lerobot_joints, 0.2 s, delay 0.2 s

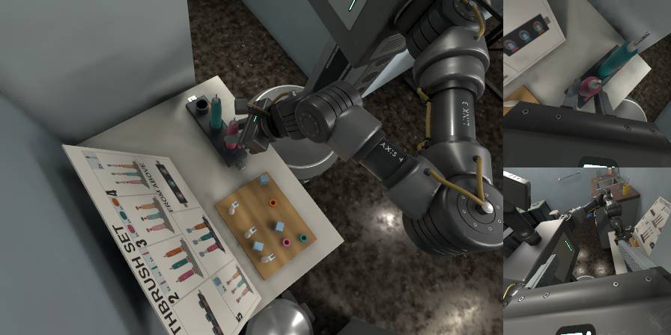R joints 94 43 -28 113 -65 53 -75, 350 -138 1288, -28 89 -35, 96 29 -5, 110. L joints 95 55 -96 134 -56 -20 -60, 484 206 888, 43 -41 -80, -70 -72 0, 26. Torso joints 633. Base. Camera 643 472 1500, -25 -26 -93, -90 43 12
{"right_j1.pos": 94.0, "right_j2.pos": 43.2, "right_j3.pos": -28.1, "right_j4.pos": 113.2, "right_j5.pos": -65.2, "right_j6.pos": 53.2, "right_j7.pos": -74.8, "right_grip.pos": 100, "left_j1.pos": 95.0, "left_j2.pos": 54.9, "left_j3.pos": -96.0, "left_j4.pos": 134.3, "left_j5.pos": -55.6, "left_j6.pos": -19.6, "left_j7.pos": -60.3, "left_grip.pos": 23, "t1.pos": 632.5, "forward.pos": 0.0, "left.pos": 0.0, "turn_left.pos": 0.0}

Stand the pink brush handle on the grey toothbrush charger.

{"right_j1.pos": 94.0, "right_j2.pos": 43.1, "right_j3.pos": -28.2, "right_j4.pos": 113.1, "right_j5.pos": -65.2, "right_j6.pos": 53.2, "right_j7.pos": -74.9, "right_grip.pos": 100, "left_j1.pos": 94.5, "left_j2.pos": 54.9, "left_j3.pos": -96.0, "left_j4.pos": 133.9, "left_j5.pos": -55.3, "left_j6.pos": -19.7, "left_j7.pos": -60.8, "left_grip.pos": 41, "t1.pos": 632.4, "forward.pos": 0.0, "left.pos": 0.0, "turn_left.pos": 0.0}
